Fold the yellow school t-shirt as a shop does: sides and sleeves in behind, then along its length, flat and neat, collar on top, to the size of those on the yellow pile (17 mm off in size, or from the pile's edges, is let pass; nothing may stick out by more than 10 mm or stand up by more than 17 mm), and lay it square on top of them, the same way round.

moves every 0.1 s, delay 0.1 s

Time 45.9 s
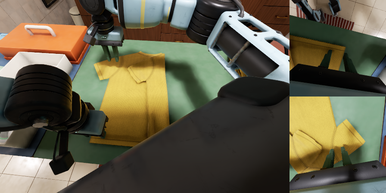C558 R470584352500600500401500510019e547536334 L463590275500600500401500511037e392520246 E470558

R539501497500500499496
R540500498
R539500497499500500497
R538500497499500500500
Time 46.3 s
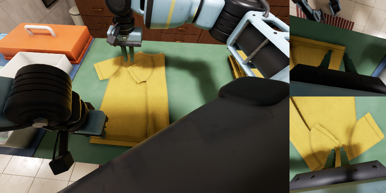C558 R488584351500600501401500510012e565537335 L463590275500600500401500511037e392520246 E470558

R536500498
R532500498e530497496
R529501498500500500497
R525505498
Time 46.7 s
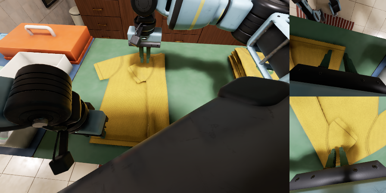C558 R503584350500600500401500510009e580537333 L463590275500600500401500511037e392520246 E470558

R522510498
R518513499499500499500
R514514500
R508513500
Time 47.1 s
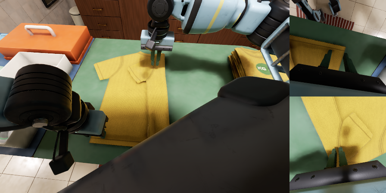C558 R512588349500600500401500510009e587539331 L463590275500600500401500511037e392520246 E470558

R503511500
R501508499
R502505500
R504502500500500500497
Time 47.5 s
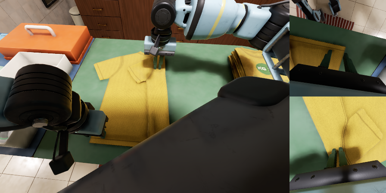C558 R513593349500600500401500510009e589541330 L463590275500600500401500511037e392520246 E470558

R506501499
R507500499
R507500499500500500507
R508500499
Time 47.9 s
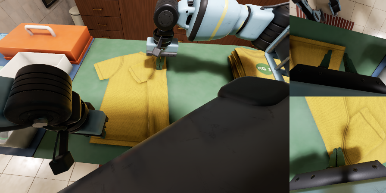C558 R516593349500600500401500510002e591541330 L463590275500600500401500511037e392520246 E470558

R508500500
R507500500
R507500499
R506500499
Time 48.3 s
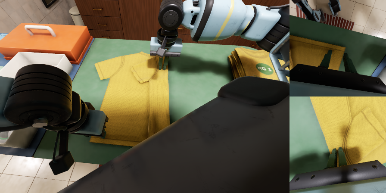C558 R519593348500600500401500510007e594541328 L463590275500600500401500511037e392520246 E470558

R505500499
R503501500
R502501500
hold
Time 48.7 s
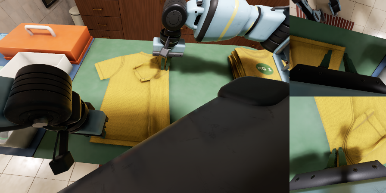C558 R521593348500600500401500510007e596541328 L463590275500600500401500511037e392520246 E470558

R500500500
R500499500
R500496500
R500491500500500500503
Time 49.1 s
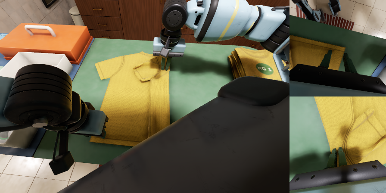C558 R521592348500600500401500510007e596540328 L463590275500600500401500511037e392520246 E470558

R498486500
R496484500500500500503e496491502
R489486501
R483489502500500500505
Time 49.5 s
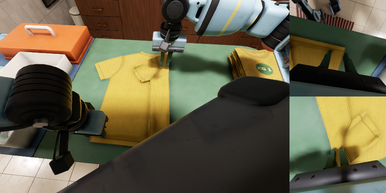C558 R519586348500600500401500510013e593538329 L462590275500600500401500511037e392520246 E470558

R477491502
R474491502500500500504
R470494503
R466497503501500500503
